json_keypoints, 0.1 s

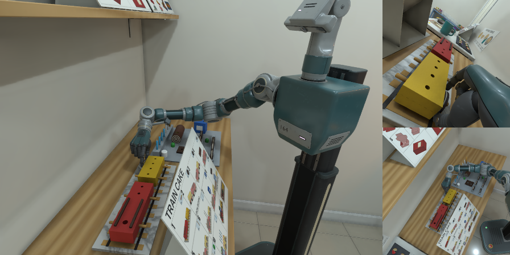R 516 -356 52, 12 33 -94, 50 79 35, 32, tips 15 15 124, 14 79 125, 6 45 63, -10 42 56, -22 41 51. Base. Camera 707 475 615, -40 -81 -43, -90 43 3
{"arm": {"points": [501.6, -395.7, 163.8, 503.0, -376.3, 42.6, 528.8, -335.3, 60.5], "thumb": [14.8, 15.0, 124.5], "index": [14.5, 78.8, 125.4], "middle": [6.4, 44.5, 62.8], "ring": [-9.9, 42.1, 56.3], "little": [-21.6, 41.4, 51.3]}, "base": [0.0, 0.0, 0.000]}

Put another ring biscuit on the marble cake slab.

{"arm": {"points": [502.3, -399.9, 188.2, 503.4, -381.3, 66.9, 529.1, -340.4, 84.2], "thumb": [14.9, 15.1, 124.5], "index": [14.5, 79.0, 125.4], "middle": [6.4, 43.5, 67.9], "ring": [-9.9, 42.1, 59.3], "little": [-21.6, 40.4, 53.3]}, "base": [-0.1, 0.0, 0.000]}
